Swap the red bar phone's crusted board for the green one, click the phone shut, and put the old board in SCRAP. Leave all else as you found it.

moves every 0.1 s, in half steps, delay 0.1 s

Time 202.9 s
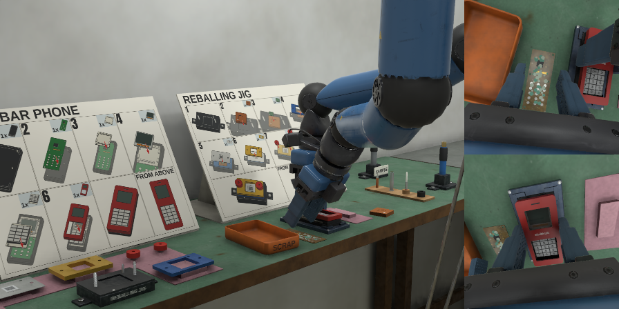C511 R541600592496600497573505568047e609513557 L533598572464585538572500569046e560525473

R498500498502500498500
R500502500504500494500
R500502500504500496500
hold
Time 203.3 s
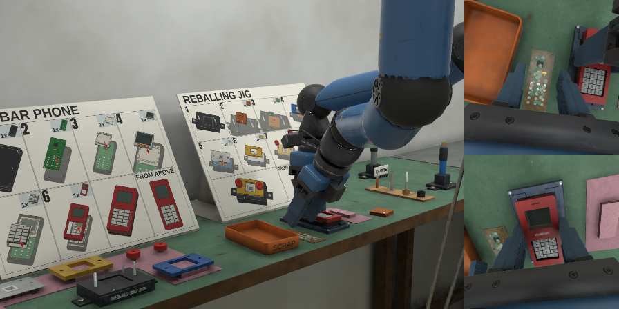C511 R541600592498600499573502568047e607513556 L533598571464585538572500569046e560525473

hold
R500502500502500498500
R502506500502500496500
R500506500502500496500
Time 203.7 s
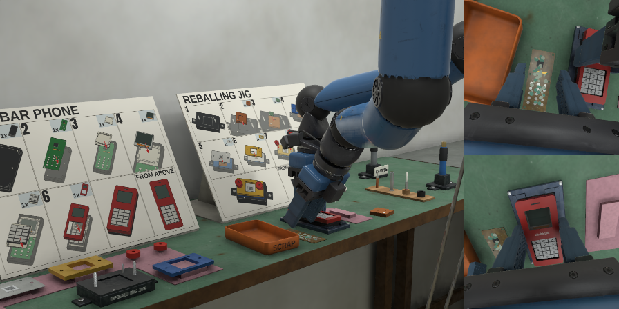C511 R541601592499600500573500568047e607512556 L533598572464585538572500569046e560525473

R500506500
R500508500
R500510500
R500506500
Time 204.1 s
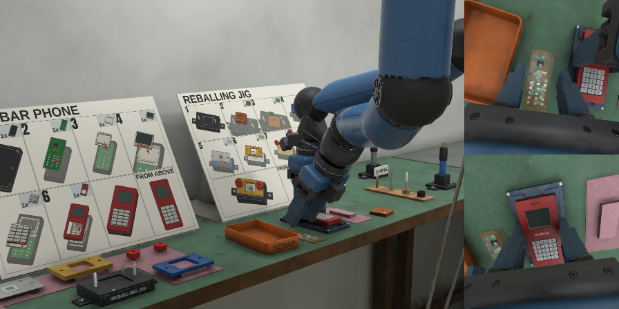C511 R541601592500600501573499568047e605511557 L533598571463585538573500569046e560525473

R500502500
R500498500
R500494500
hold
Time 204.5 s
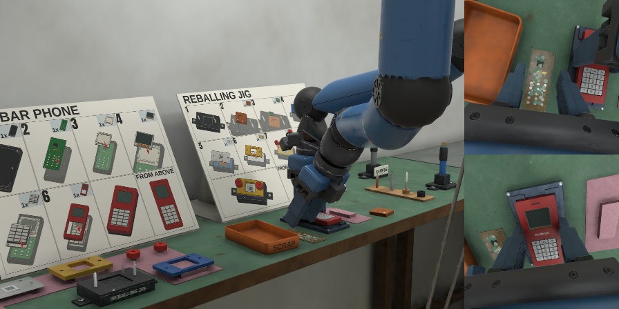C511 R541601592501600501573499568047e606512556 L533598572464585538572500569046e560525473

hold
hold
hold
R500502500 L500516500500502500500
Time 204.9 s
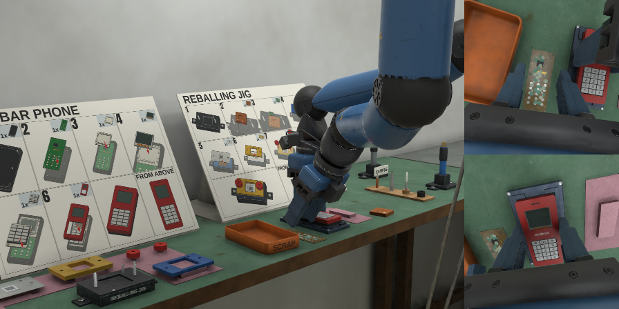C511 R541601592501600501573499568047e606512556 L533598571464585538572500569046e560525472

L500530500
R500502500 L500528500
R500502500 L500518500
L500508498
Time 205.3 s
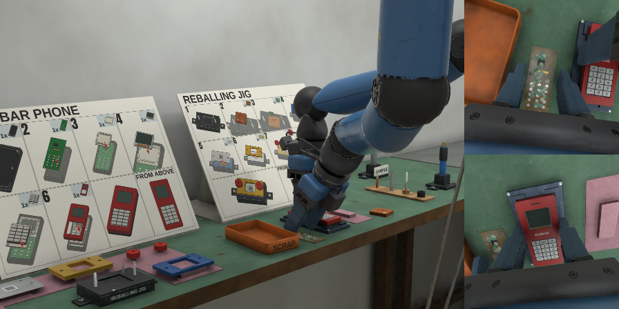C511 R541601592501600501573499568047e606512557 L533603571464585539573500568046e560525474

L500502500
hold
R500500500500500500514 L500500500500500500482
R500500500500500500513
hold
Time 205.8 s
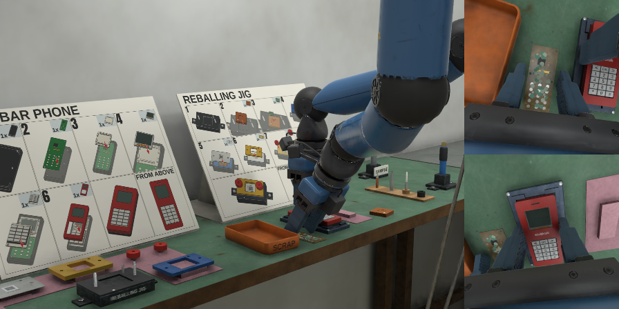C511 R541601592501600501573499568047e606512557 L533604571464585539573500568046e560525474

hold
hold
hold
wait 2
R502486500 L500488500
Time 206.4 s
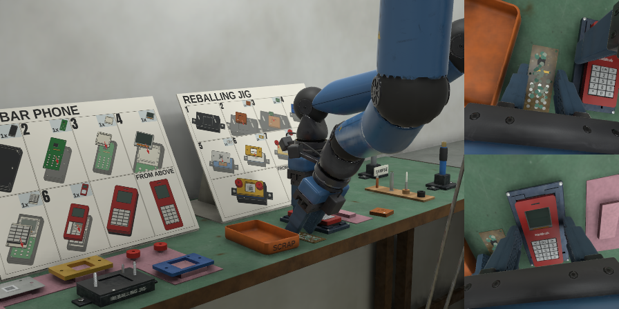C511 R541601592501600501573499568060e606512557 L533604571464585539573500568038e560525474

R502470500 L500476500
R511456507504502502500 L494460498500502500500
R525450516509504507500 L485450491
R548458528517508513500 L462458475500506500500
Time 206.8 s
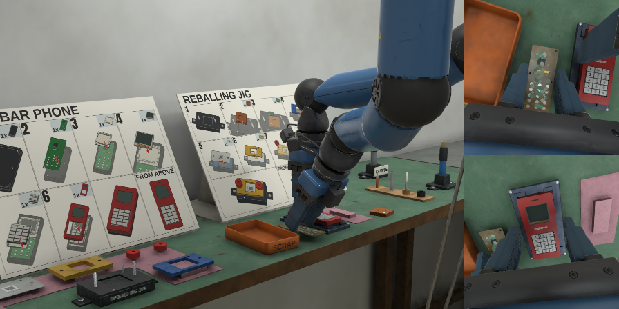C511 R543594593499600503574499567060e613516553 L532597571464585539574500568038e560525471

R565468540523512518500 L439472463500512500500
R574472546525512518500 L429486458500512500500
R572474548525512518500 L435496460500510502500
R572476548526514520500 L452508472500508502500
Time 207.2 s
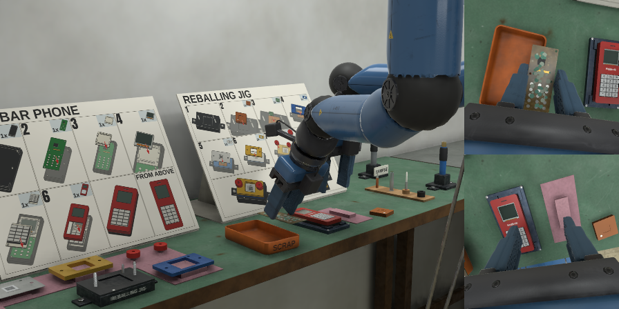C511 R559586603486596522580498560060e633523545 L517592562468585542579499561038e563525464

R574474548526514520500 L471512484
R570474546525512518500 L489508493500502502500
R565476542525512516500
R551482532519510514500
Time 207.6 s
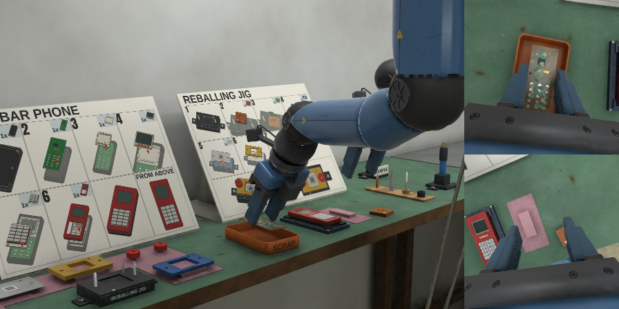C511 R574580613476588542586499551060e648525534 L513594560469585543581500559038e563525464

R534488521513506509500
R515492511
R504498504
hold
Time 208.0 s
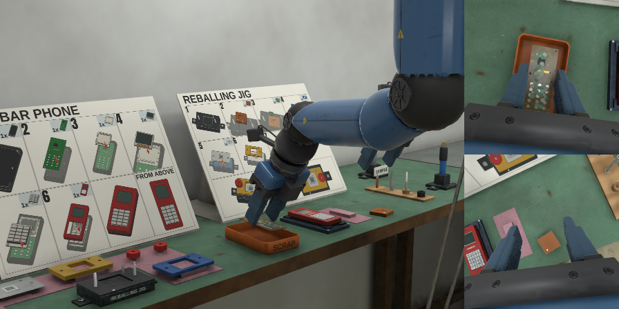C511 R579578615473584548587500549060e651525531 L513594560468585543581500559038e563525464

hold
L500514500
L500528498500498500500
L498534500
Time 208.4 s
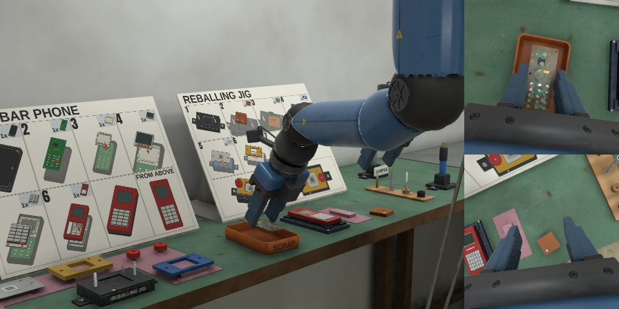C511 R579578615474584548587500549060e651525531 L513596560468585543581500559038e563525465

L498532500
L500524500
L500516500
hold
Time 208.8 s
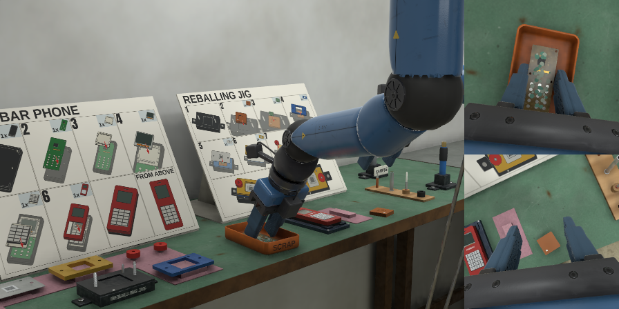C511 R579579615474584548587500549060e651525531 L513603560468585543580500560038e562525467

hold
L502502498500500500514
L500502500500500500506
hold
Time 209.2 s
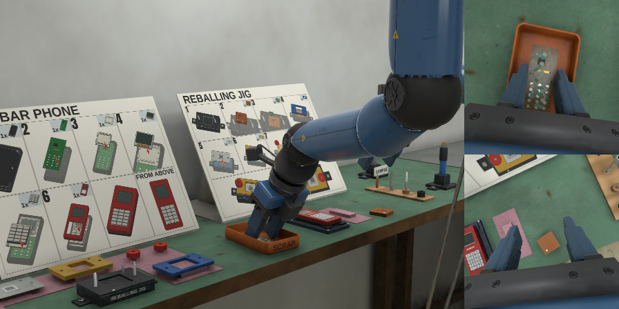C511 R579578615474584548587500549060e651525531 L513603560468585543580500560038e562525467

hold
hold
hold
L500500498
L500488498
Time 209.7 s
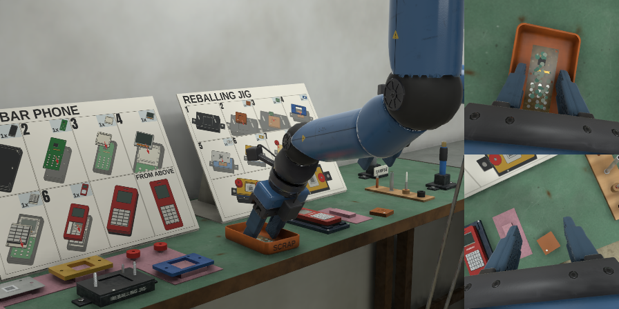C511 R579579615474584548587500549060e651525531 L513603560468585543580500560044e562525467

L500472500
L500454500
L502444496
L512440477
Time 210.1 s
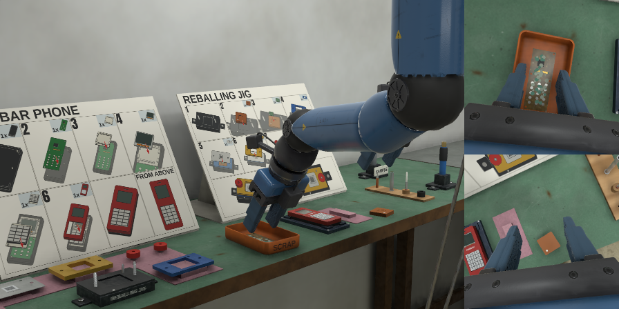C511 R579579615474584548587500549060e651525531 L513594560468585543580500560044e563524464

L522440456
L527448444
L527462440
L520476452
